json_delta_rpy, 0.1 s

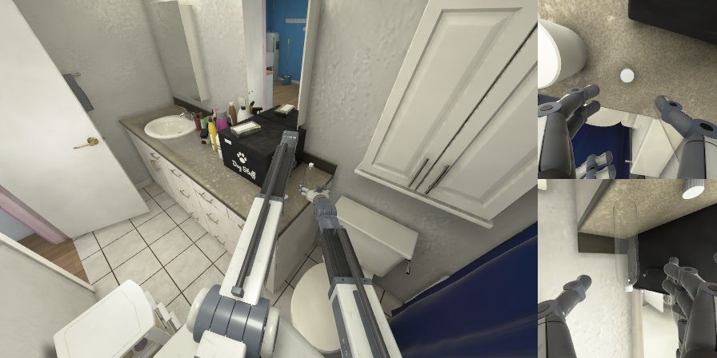R 664 320 166, 73 58 -35, -62 78 -1, 92, tips 0 -55 145, 12 54 146, -12 54 147. L 639 461 147, 1 0 -100, 98 19 1, 69, tips 0 44 146, 12 -42 147, -12 -43 147. Camera 25 56 790, 57 49 -66, 65 -76 0

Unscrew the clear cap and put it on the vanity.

{"right": {"position": {"x": -0.5, "y": -0.9, "z": 0.2}}, "left": {"position": {"x": 0.1, "y": 0.1, "z": 3.4}}}
